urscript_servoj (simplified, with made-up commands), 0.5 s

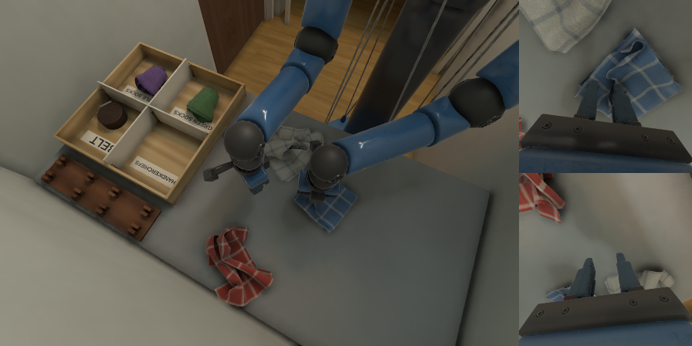R joints 1 8 96 0 -104 -151, 485 -219 87, 0 1 -100, -50 -87 -1, 37. L joints -40 14 77 0 -91 61, 422 -68 29, 0 -1 -100, -37 93 0, 26. Torso joints 721. Base. Camera 665 -63 731, -30 -22 -93, -50 87 -4
right: servoj([0.0115, 0.1414, 1.6681, 0.0061, -1.8081, -2.6296])
right: rq_move(154)
left: servoj([-0.6900, 0.2485, 1.3437, 0.0056, -1.5902, 1.0682])
left: rq_move(184)
set_torso([0.721])
set_base([0.000, 0.000, 0.0000])

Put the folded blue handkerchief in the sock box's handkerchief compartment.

left: servoj([-0.7059, 0.2909, 1.2846, 0.0058, -1.5738, 1.0840])
set_base([0.000, 0.000, 0.0001])
